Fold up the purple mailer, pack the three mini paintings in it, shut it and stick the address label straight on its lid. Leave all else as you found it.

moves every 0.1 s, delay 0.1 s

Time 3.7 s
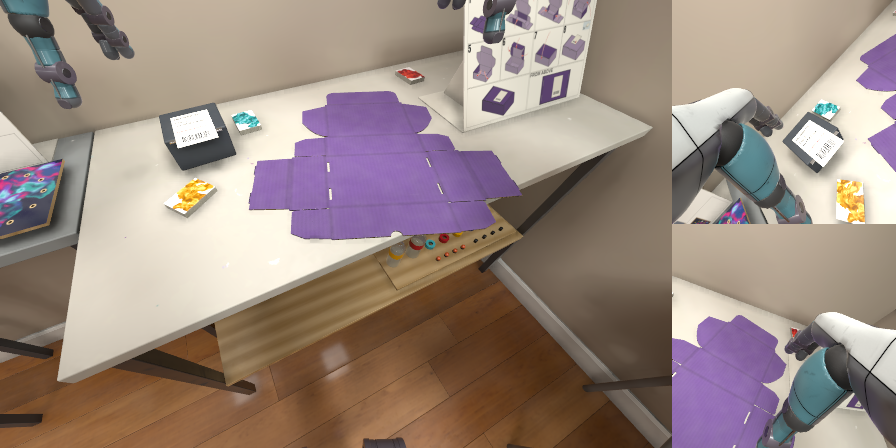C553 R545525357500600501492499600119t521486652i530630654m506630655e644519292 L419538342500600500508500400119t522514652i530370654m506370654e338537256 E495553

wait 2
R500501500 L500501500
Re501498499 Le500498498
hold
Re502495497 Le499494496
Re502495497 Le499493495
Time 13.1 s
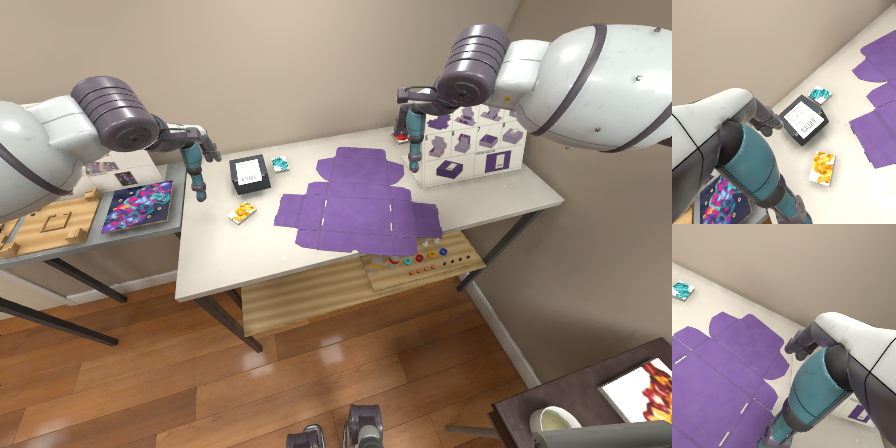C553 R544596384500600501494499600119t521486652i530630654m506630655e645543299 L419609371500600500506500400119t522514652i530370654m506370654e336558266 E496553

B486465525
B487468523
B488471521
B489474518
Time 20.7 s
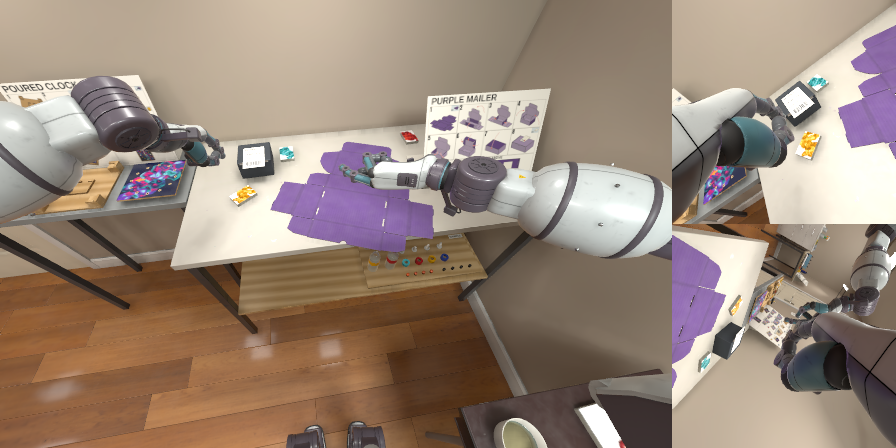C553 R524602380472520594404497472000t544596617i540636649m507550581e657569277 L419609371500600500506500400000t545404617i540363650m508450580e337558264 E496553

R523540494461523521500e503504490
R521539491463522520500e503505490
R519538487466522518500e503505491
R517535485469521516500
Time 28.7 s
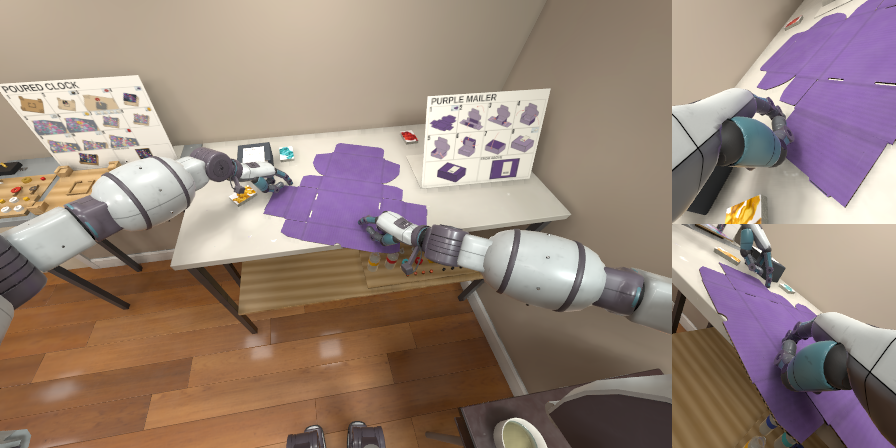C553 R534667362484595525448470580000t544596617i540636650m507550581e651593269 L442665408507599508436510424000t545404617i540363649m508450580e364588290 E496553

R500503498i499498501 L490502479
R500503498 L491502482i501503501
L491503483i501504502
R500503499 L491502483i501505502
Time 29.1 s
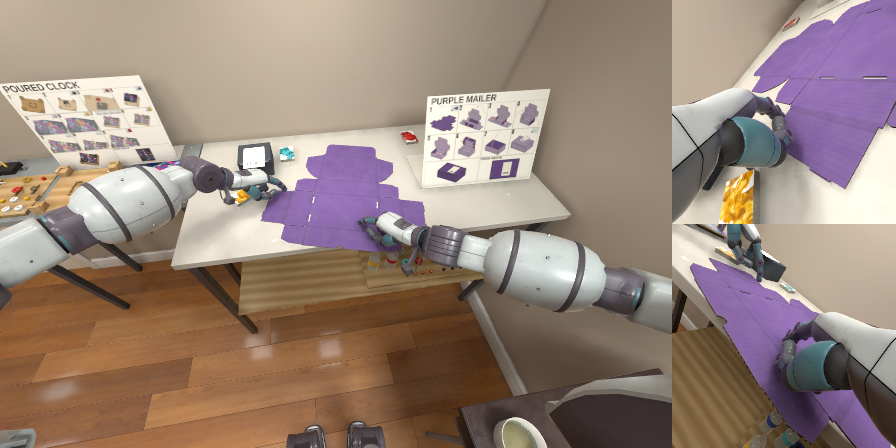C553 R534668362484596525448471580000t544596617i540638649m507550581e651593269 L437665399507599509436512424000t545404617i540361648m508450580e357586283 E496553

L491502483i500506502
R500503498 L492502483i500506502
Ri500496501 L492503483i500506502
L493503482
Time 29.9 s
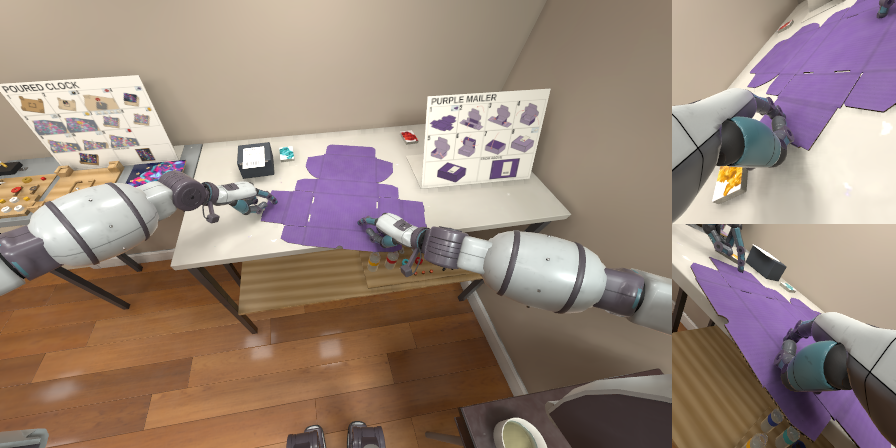C553 R534668361484596524449471581000t544596617i540640648m507550581e651592269 L431665385507599509436512424000t545404617i540363649m508450580e348584271 E496553

Ri500492503 L498503496
R501503500 L499503500498500501500
Ri500491503 Li500505502
R501501498 L500501502
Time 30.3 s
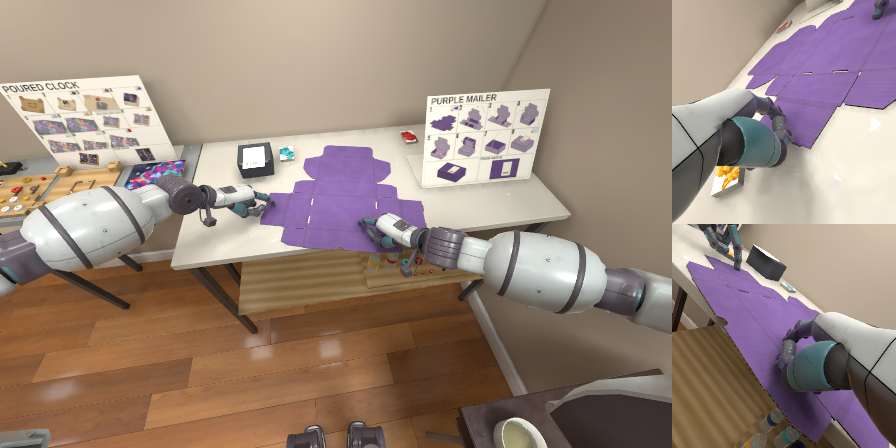C553 R534668361485596525449471581000t544596617i540638649m507550581e651592269 L430665382508599509436512424000t545404617i540364649m508450580e346583268 E496553

R503492488497500498500i499491504 L502493511498500502500
R506483476497501498500i499491504 L505485523e509495521
R509484465497501498500 L510485535498500502500i499502501
R511493456497501498500i500503499 L513493540498500502500i500497499
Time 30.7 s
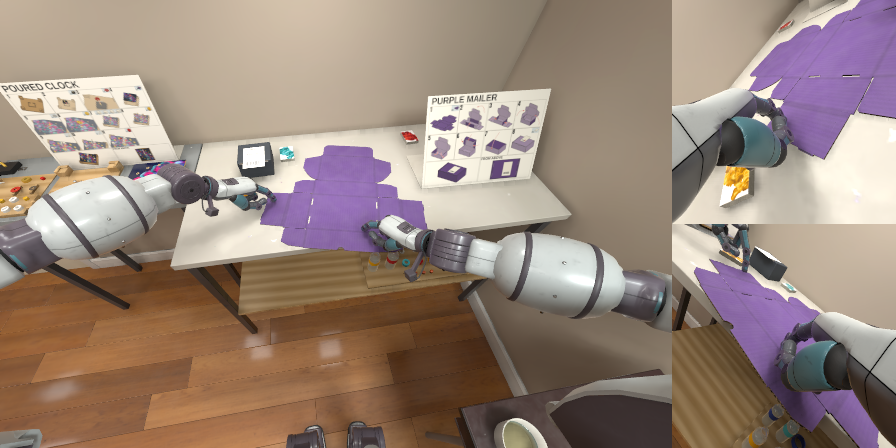C553 R536664355486596523449473582000t544596617i540630652m507550581e654589267 L431662386507599508436510424000t545404617i540368651m508450580e348582272 E496553

R512500452497501498500i501507497 L512502536i500496498
R511501454497502498500 L509507528499500501500i500496498
R509503461e511485483 L504512515
R507507469498501499500 L501516503i500499500
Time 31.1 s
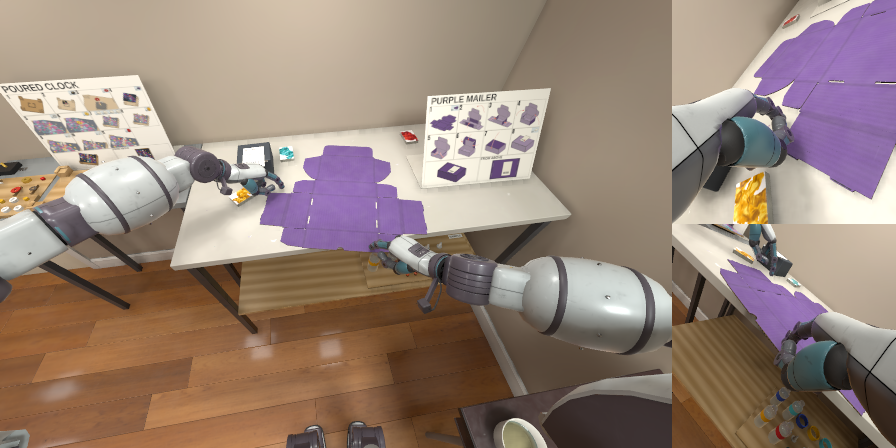C553 R540662334489597520450478584000t544596617i540635650m507550581e660583257 L436662402505600505436507424000t545404617i540365649m508450580e357585285 E496553

R505514484i500501500 L499512498
R502519497 L499505497
R503513506 L497504487
R506505508 L495503476
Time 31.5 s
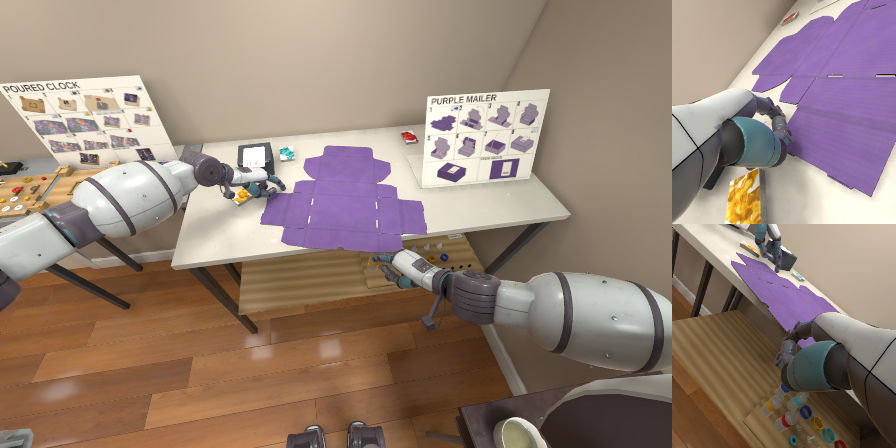C553 R542668329490598519451479584000t544596617i540636650m507550581e661582254 L436665402505600506436508424000t545404617i540362649m508450580e359587286 E496553

R507500506 L494502475i500503501e486494484
R506500502 L495502480i500504502e489494489
R506500501 L496502485499500501500i500505502
R506501502 L496503486
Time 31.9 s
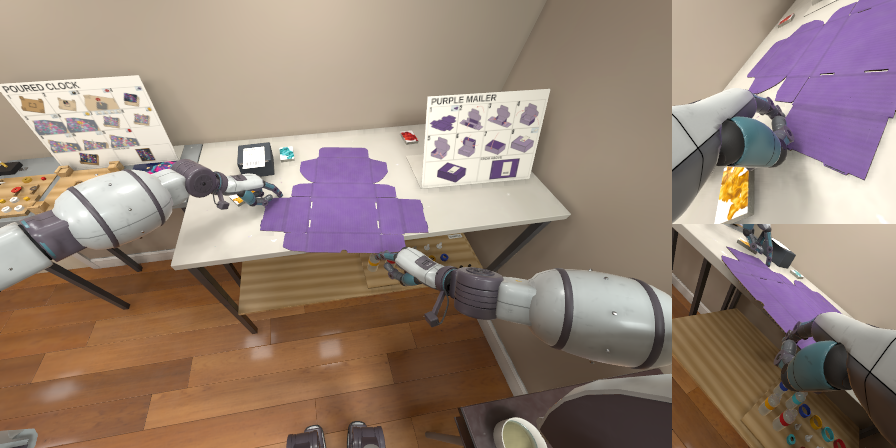C553 R545669331490598518451479584000t544596617i540636650m507550581e662580254 L434665392505600506436508423000t545404617i540361649m508450580e353584279 E496553

R506501502 L496502486i500506502
R506501501 L495502486
R506500501 L496502485i500506502
R506500501 L496503485
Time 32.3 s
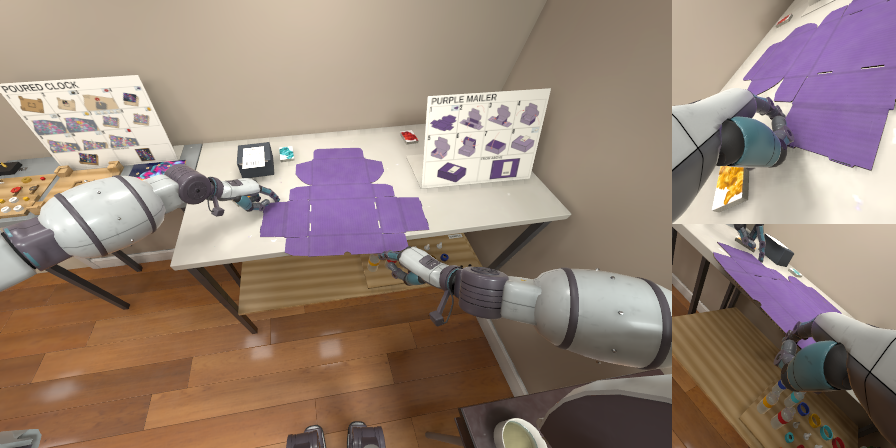C553 R547669331490598518451479584000t544596617i540636650m507550581e663579252 L433665387505600506437508423000t545404617i540363649m508450580e350583274 E496553

R505500501 L496503485
R505500502 L497503487
L498502491i501505502
hold
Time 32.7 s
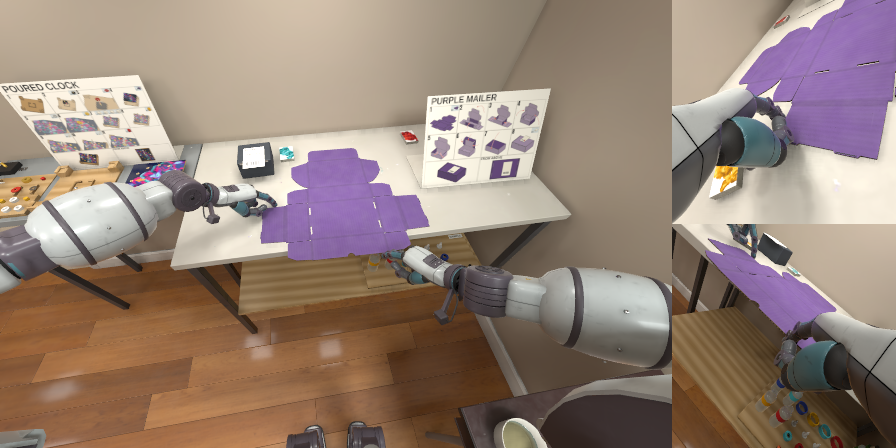C553 R550668332490598518451479584000t544596617i540636650m507550581e664577252 L431665381505600506437508423000t545404617i540363649m508450580e347582270 E496553

hold
Li500505502
R499502499 L500501501499502501500
R494510493503502502500 L502491509497508501500
R488520488507503503500 L506481518496515502500
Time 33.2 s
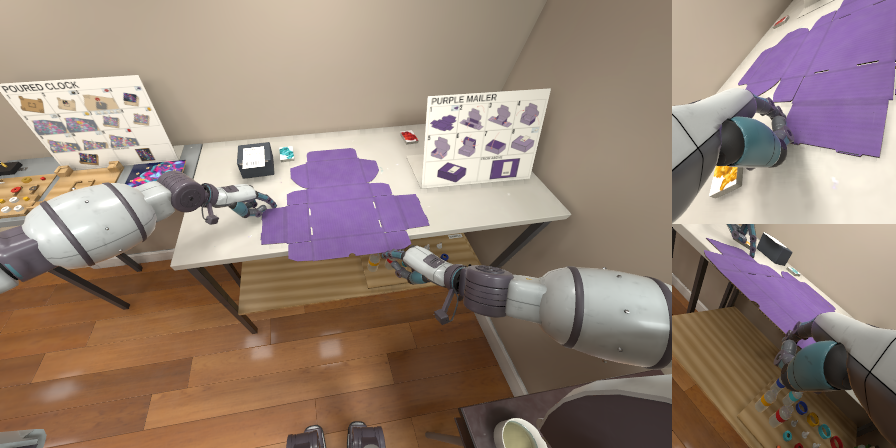C553 R550669332490598518451479584000t544596617i540636650m507550581e664577251 L431665381505600506436508424000t545404617i540364650m508450580e347582270 E496553

R479528490508504504500 L517481524495518502500i500501500
R472531495508504504500 L528489525495519501500i500497499
R464525499508504504500e475552495 L534496526495519501500i500496498
R459516503509504504500e471551497 L534497527495519501500
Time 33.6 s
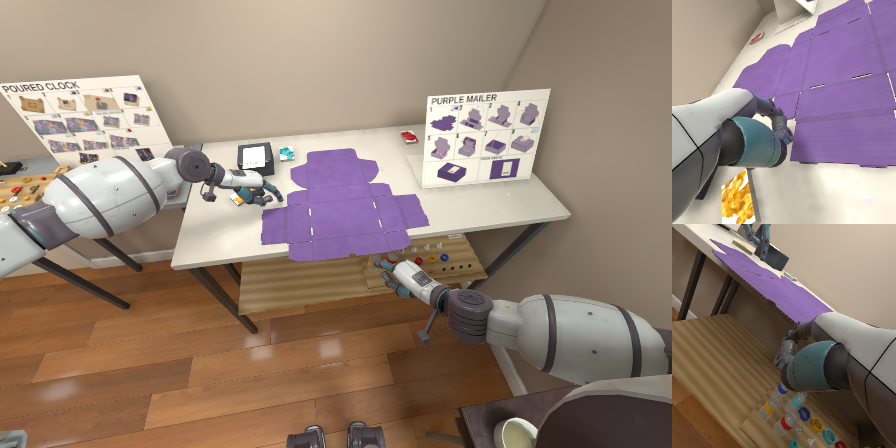C553 R542679328486595529456468584000t544596617i540636650m507550581e658592247 L437659389504600499419503441000t545404617i540368651m508450580e355582283 E496553

R455509505509504504500e468550497 L534496527495518500500
R454508504508504503500e465549496 L535498526496518500500i500499500
R455507505508504503500e463548496 L536499526496518501500
R458506505508504504500e464542495 L536501525496518502500
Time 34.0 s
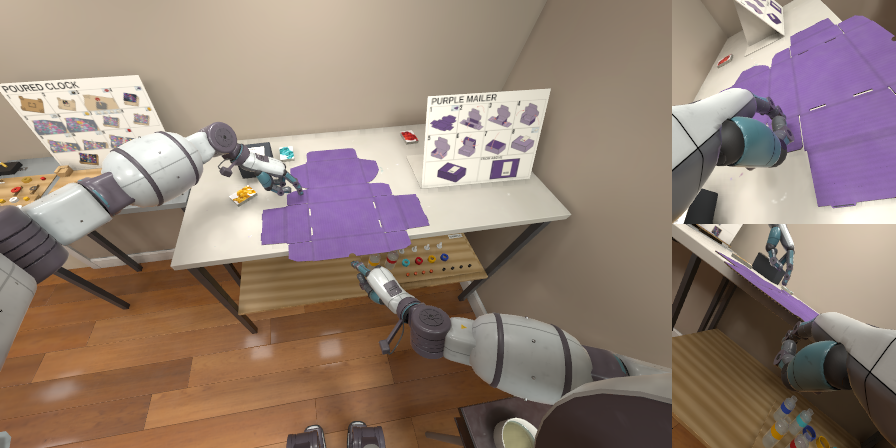C553 R523684331483590541464456582000t544596617i540636650m507550581e645613246 L452657401503600492406500466000t545404617i540364649m508450580e373585302 E496553

R474505503e477526496 L533507521496516501500
R491500502 L528510517497513501500
L516519508
L506521502500502501500
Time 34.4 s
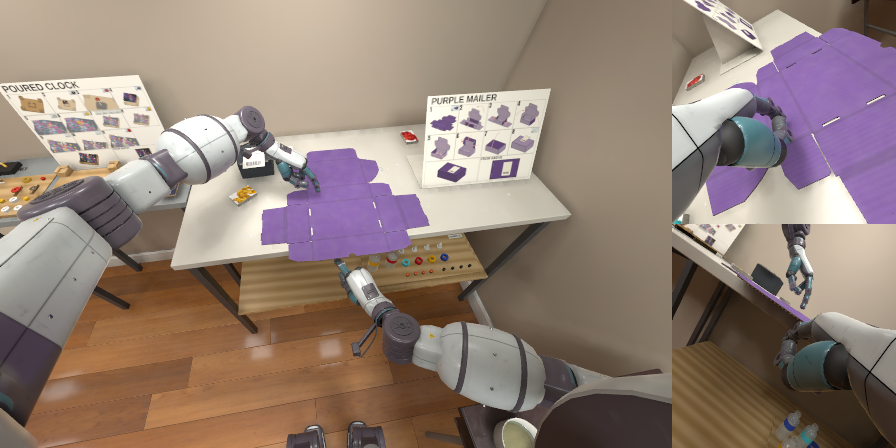C553 R511686333482586548468449580000t544596617i540636650m507550581e635625245 L466659409499599486401498489000t545404617i540364650m508450580e397585317 E496553

L498513500
hold
Li499502501
Li499504501
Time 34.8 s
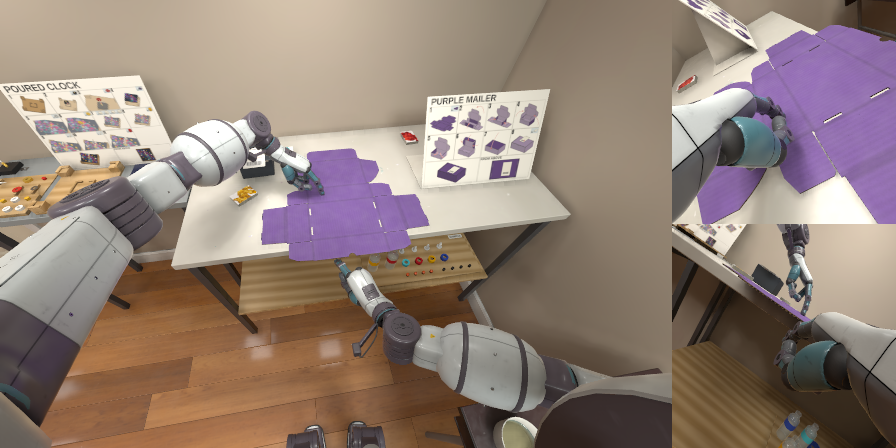C553 R512686333482586548468449580000t544596617i540636650m507550581e635625246 L467663411501599486400500491000t545404617i541361649m508450580e402587319 E496553

Li499504502
Li498504502
R499500502 Li498504502
hold
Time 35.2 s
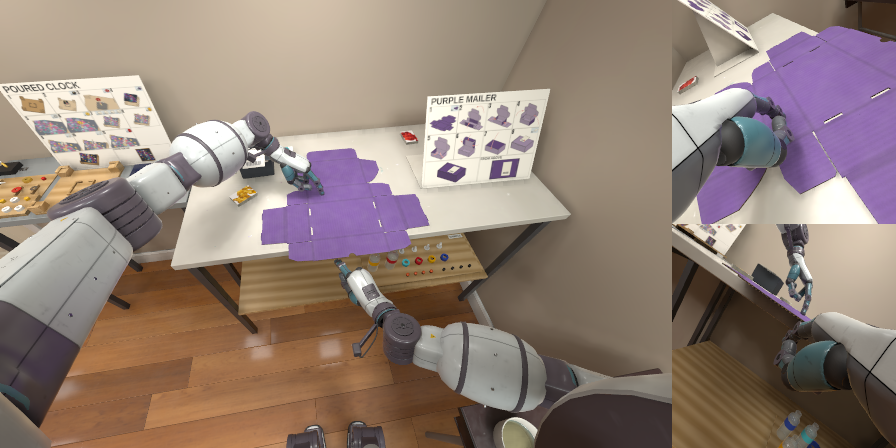C553 R512686333481586548468449580000t544596617i540636650m507550581e635625245 L467663411502599486400501491000t545404617i541362649m508450580e401588319 E496553

R500500502 Li498505502
hold
hold
Li498505502
R500492502
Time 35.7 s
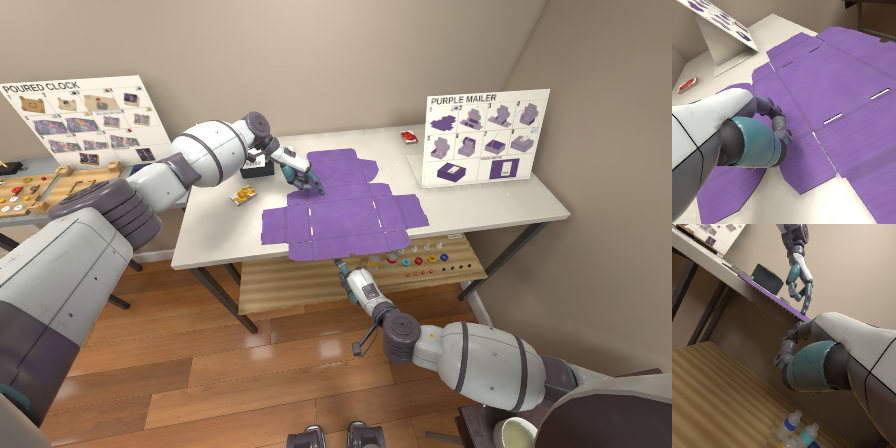C553 R511686333481586548468449580000t544596617i540636650m507550581e635625246 L467663411502599486400501491000t545404617i540363649m508450580e401588319 E496553

R500479505500498500500 Li499506502
R501464507500497500500e512484515 L499507500
R501453508499497500500e514479520
R501448510498496499500e515475523
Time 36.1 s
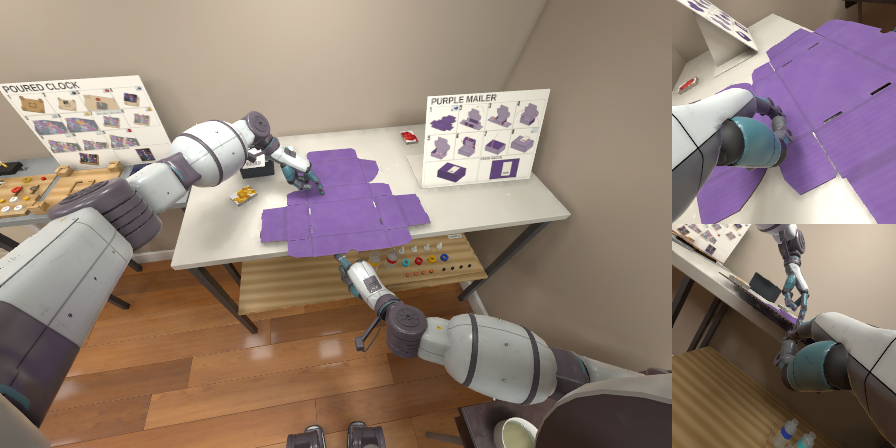C553 R512675334480586547466449579000t544596617i541636650m507550581e638621248 L468663411502599486400501491000t545404617i540363649m508450580e401588319 E496553

R501446515498495499500e514472527 Li498506502
R501448521498494499500e513470530
R500450526498494499500i499501499e511470533
R499453531498494500500e508470534
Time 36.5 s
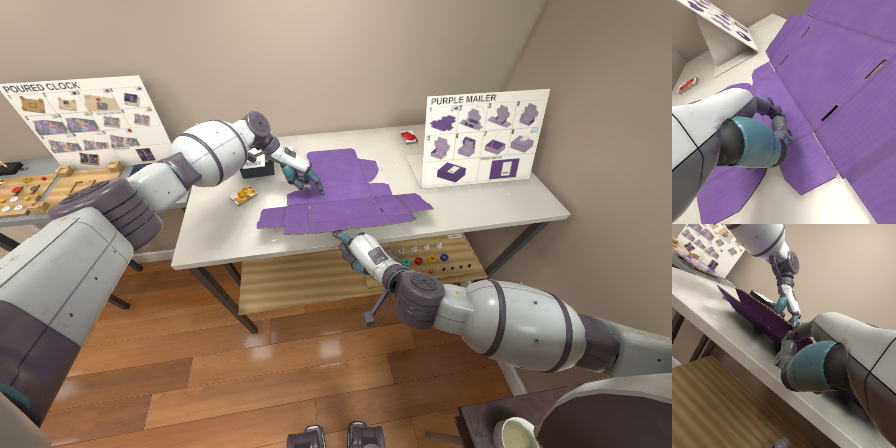C553 R512653341479587544459451577000t544596617i540635650m507550581e644611259 L468663411502599486400501491000t545404617i540363649m508450580e401588319 E496553

R498456536498494500500i499502499e505470534
R498460541498494499500e503470535
R498464545498494499500 Li498507502
R498470548498494500500i500502499
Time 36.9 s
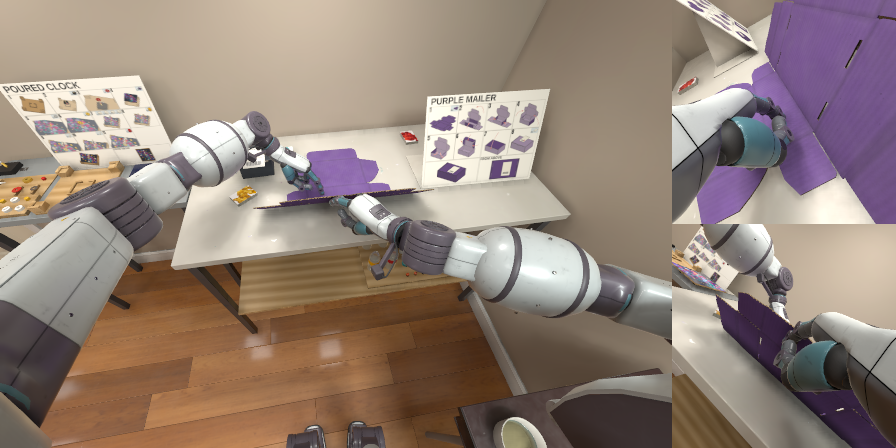C553 R511636354477589540453454575000t544596617i539635650m507550581e646598274 L468663411502599486400501491000t545404617i540363649m508450580e402588319 E496553

R497475551498494500500
R496480553498494500500i501503499
R496486553498494499500e489477533 Li498507503
R496491552498495499500e487477532
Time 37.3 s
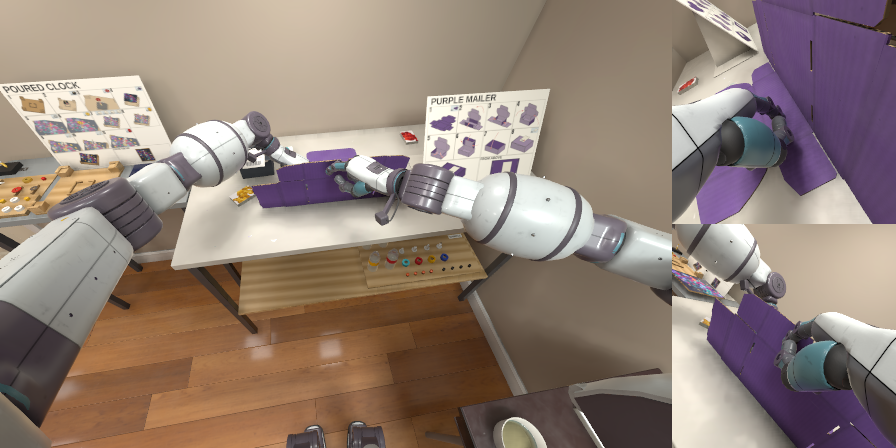C553 R509624377474590534445457571000t544596617i540636649m507550581e643588288 L468663411502599486400501491000t545404617i540364649m508450580e401588319 E496553

R497494550499495499500
R499497527498496499500
R503500488498499499500
R507502459498502498500i499501500 Li497508503
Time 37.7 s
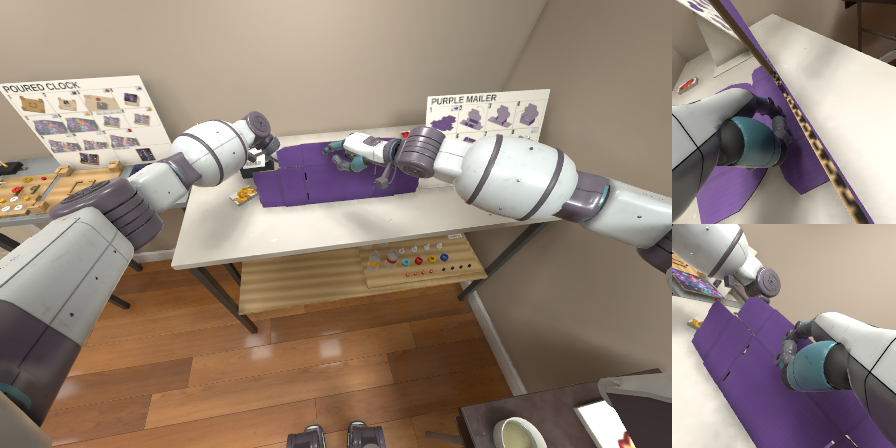C553 R508622392474592530439460568000t544596617i541637649m507550581e638579300 L468664411502599486400501491000t545404617i541363649m508450580e402588319 E496553

R508503449498502498500i499500500
R508507450498502498500e517501478 L499507499
R508513453497502498500i499499500
R509517454497502498500
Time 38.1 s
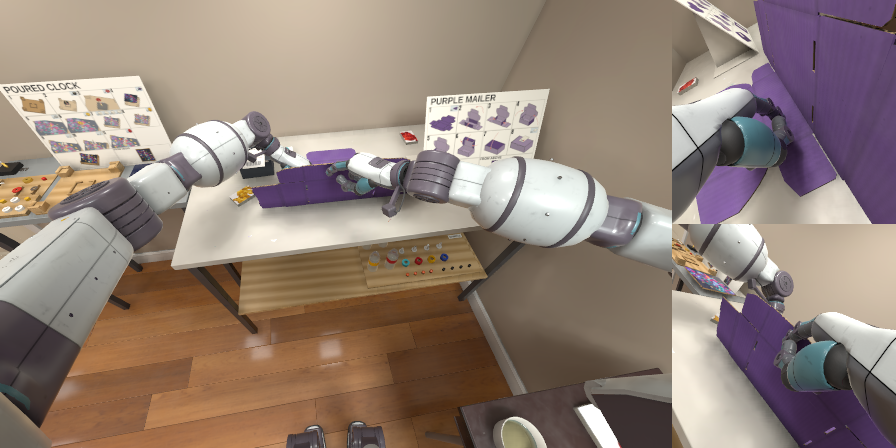C553 R512624370477593528440464571000t544596617i540637649m507550581e644580291 L468663411502599486400501491000t545404617i539364650m508450580e401588319 E496553

R510517454497502498500
R511517454497502498500 L498499496
R514516454497501497500e515496476 L497484490499498504500e481488496
R515515454497501497500i501500500e516492475 L498473483499498502500e472485491
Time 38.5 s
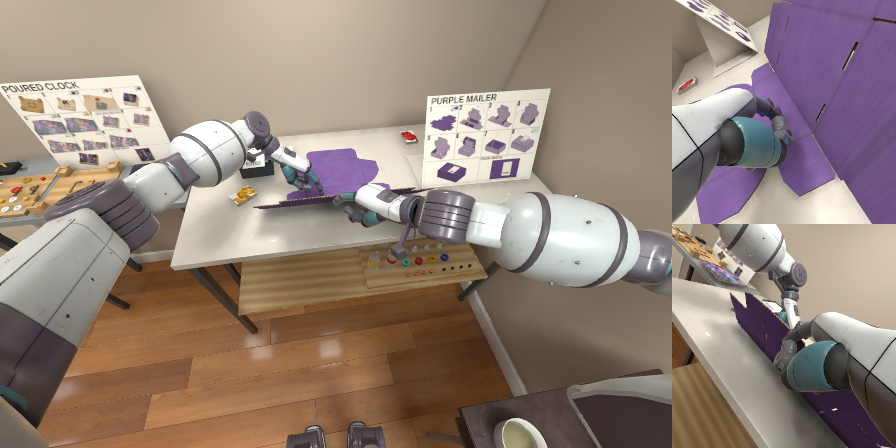C553 R516631350480595525441468574000t544596617i540636649m507550581e651582279 L467662409501599485400500491000t545404617i538367651m508450580e400587318 E496553

R515513454497501498500 L501471475499498500500i501498499e469489487
R512512463497501498500 L504484468498498499500i502494498e471498484
R506507482498501499500 L506496466498498499500i502494498e474503483
L506506470
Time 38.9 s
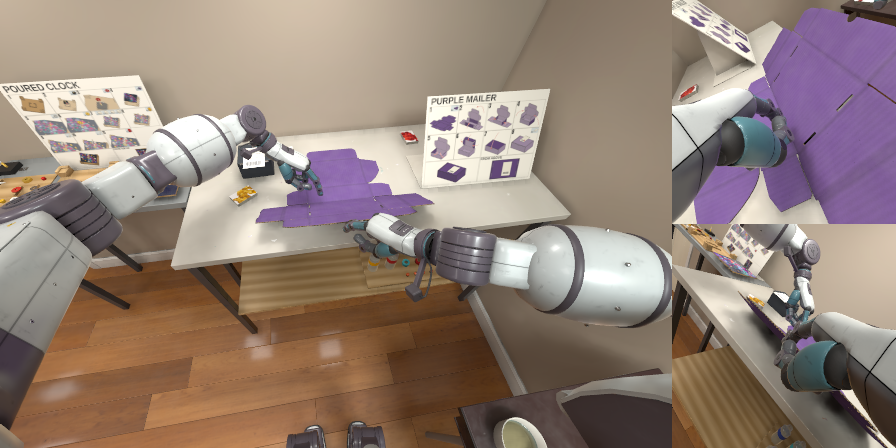C553 R522636333483596523441472576000t544596617i540636649m507550581e657579270 L468652398501599484401499488000t545404617i539367651m508450580e388584314 E496553

L504517475
R496506511499502500500 L503523481i500499499
R490513526500505500500 L502523485
R486519538500507499500 L494511488500498497500
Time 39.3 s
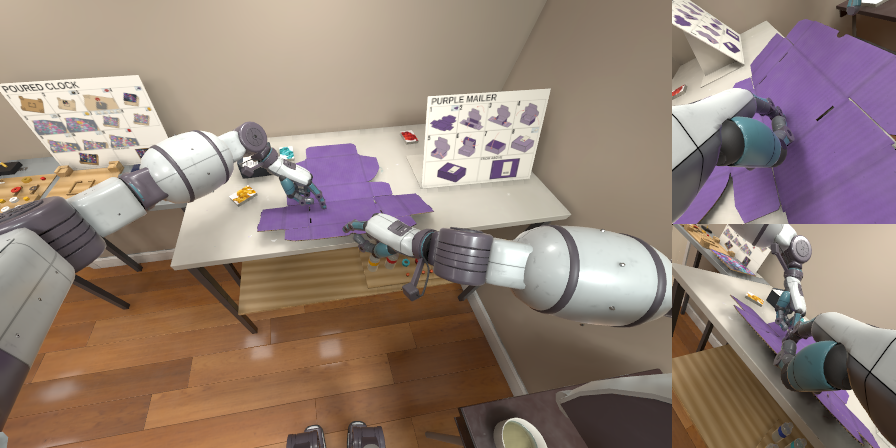C553 R521638336484596522443472578000t544596617i540636649m507550581e656580270 L470659388502599483401500487000t545404617i540364650m508450580e381587307 E496553

R484521543500507499500 L480489491501495493500
R482521542501508500500e472527525 L466475495502492491500e464493472
R482522538501508500500 L460477497502491490500e465494470
R483528533501506500500 L457488501502491489500e471501469
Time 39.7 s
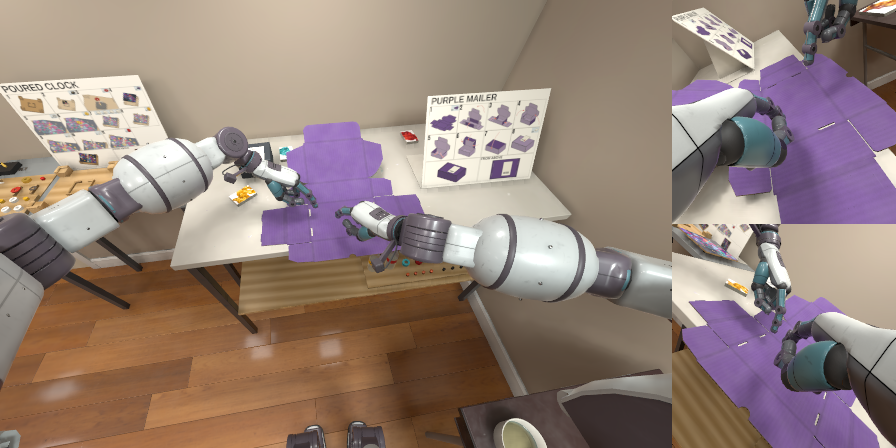C553 R515646351486596523451473583000t544596617i540636649m507550581e645592280 L463655385510598486402507481000t545404617i540364649m508450580e371588298 E496553

R485537529 L454499506502491489500e478507471
R487540523501501500500 L451505510502491489500e483509474
R491537515 L451507511502491490500e487510476
R494530507 L461505508502493492500e491508483
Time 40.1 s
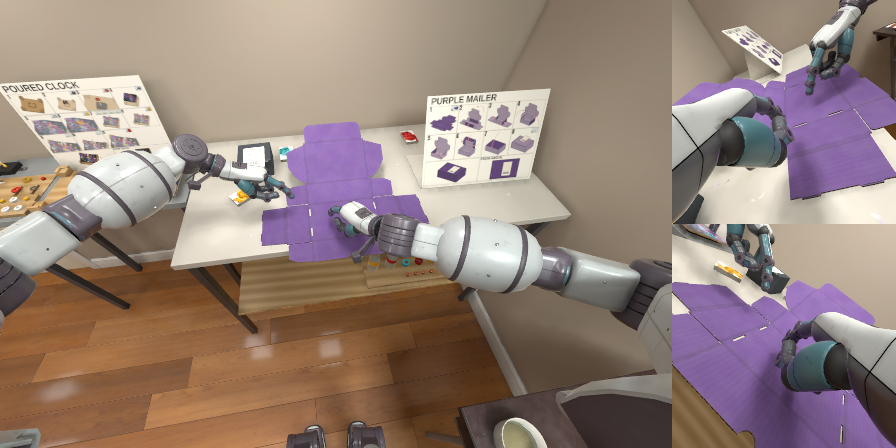C553 R509660364487596524455473585000t544596617i540636649m507550581e635602286 L445653387527596491408523469000t545404617i540364649m508450580e361589286 E496553

R498525502 L481502504
R500518499
R502513499
hold
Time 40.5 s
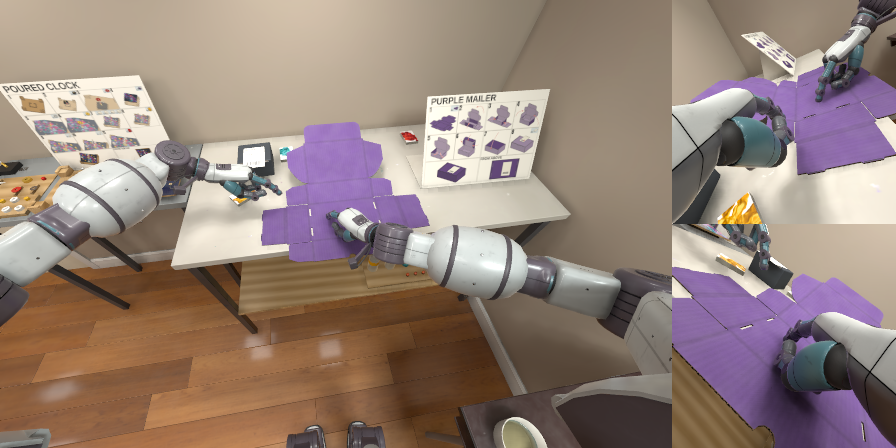C553 R507669367486595526456470584000t544596617i541641647m507550581e632607286 L435654390534594495412530464000t545404617i540364649m508450580e359591283 E496553

Ri499495502
hold
Ri499494503 L499500501
R501507501
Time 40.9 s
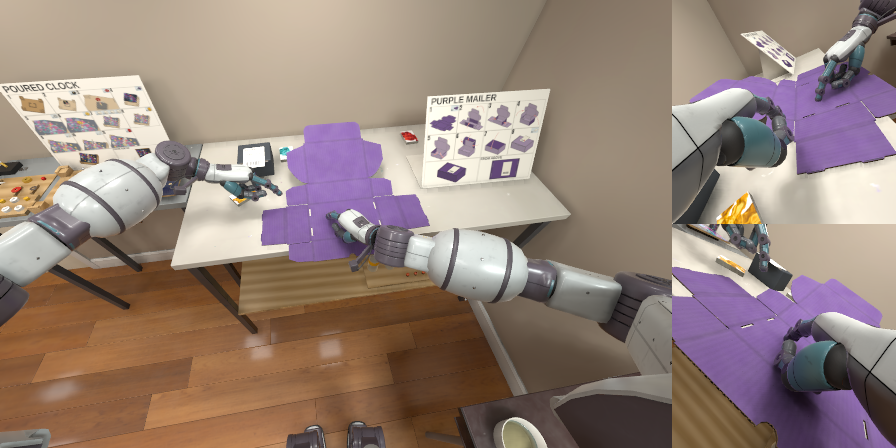C553 R508669366485595527456469584000t544596617i540642647m507550581e632608284 L435654390534594495412530464000t545404617i540364649m508450580e359591283 E496553

Ri500493504 L499500502
Ri499491504
Ri499489505
Ri499487505
Ri498486505 L500501502
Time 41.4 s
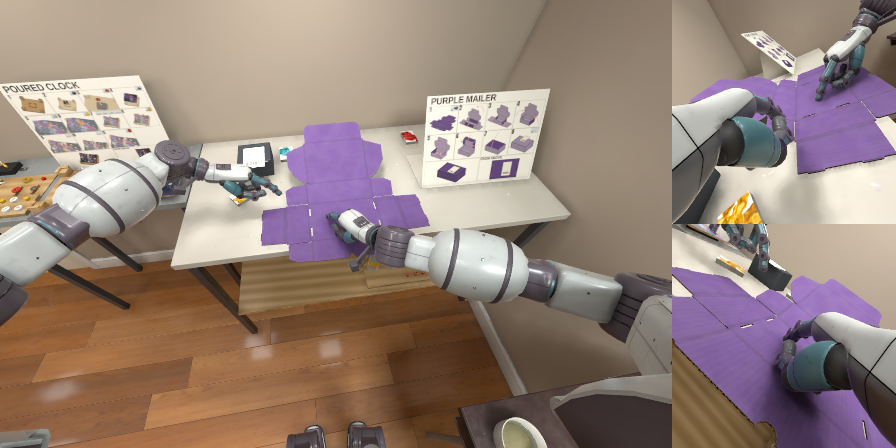C553 R508669367485595528456468584000t544596617i541642647m507550581e632608284 L435654390534594495412530464000t545404617i540364649m508450580e359591283 E496553

Ri498487505 L499502505501499500500
Ri498486505 L492511519503498499500
Ri498485505 L486521532506496498500
L491531533506496497500
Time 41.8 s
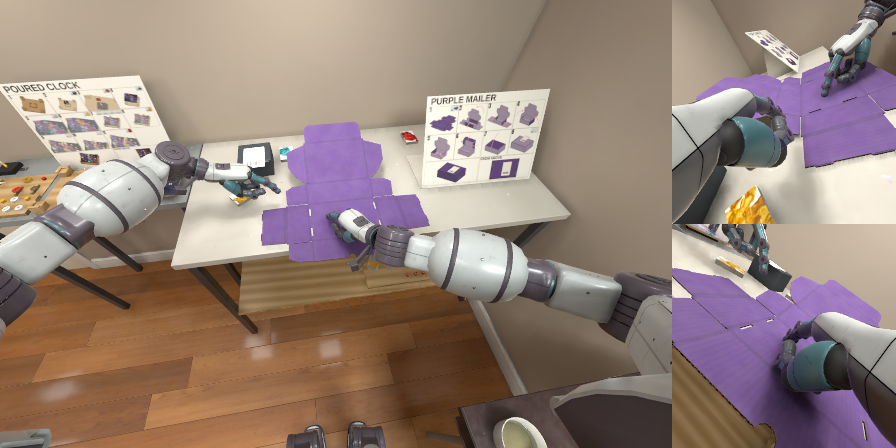C553 R507669367485595528456468584000t544596617i541640648m507550581e632608284 L434655393535594497412531463000t545404617i540364649m508450580e361593284 E496553

Ri498484506 L502534526506497497500
Ri498484505 L516529515506498496500e520519506
L525519506507499496500
Ri498484505 L524505497509501497500
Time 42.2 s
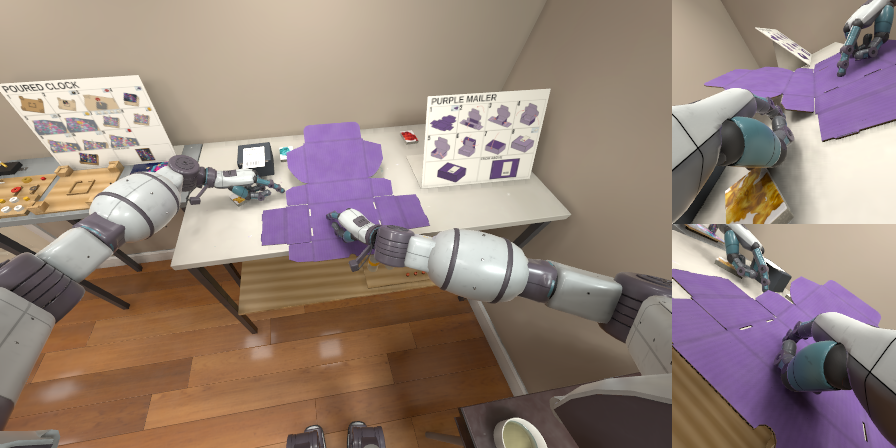C553 R507668367484595528456468584000t544596617i541638649m507550581e632608284 L436668404541591508417541463000t545404617i540364649m508450580e371601288 E496553

Ri498483505 L520493490509503497500
L515482486507504498500
L516479485503504500500
Ri498483506 L520478489500503502500i501500501
